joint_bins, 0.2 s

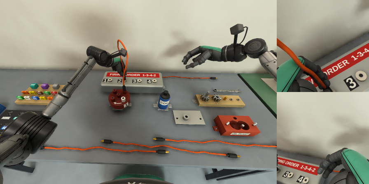R joints 41 55 -28 94 92 -56 26, 558 -209 236, -4 72 -69, 100 8 3, 23, tips 15 28 124, 24 66 125, 6 66 125, -10 40 66, -22 39 60. L joints 45 22 -32 84 36 -70 30, 612 105 121, -1 -28 -96, -100 7 -1, 4, tips 16 -37 124, 23 -56 125, 7 -58 125, -10 -43 57, -22 -42 51. Torso joints 335. Base. Camera 98 2 532, 68 2 -73, 3 -100 0

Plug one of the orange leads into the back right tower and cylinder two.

128 128 128 127 128 128 128 62 128 128 128 128 128 128 128 128 128 128 128 128 128 128 128 127 128 128 127 128 130 127 0 128 130 129 128 128 128 128 128 128 128 128 128 128 128 128 128 128 128 128
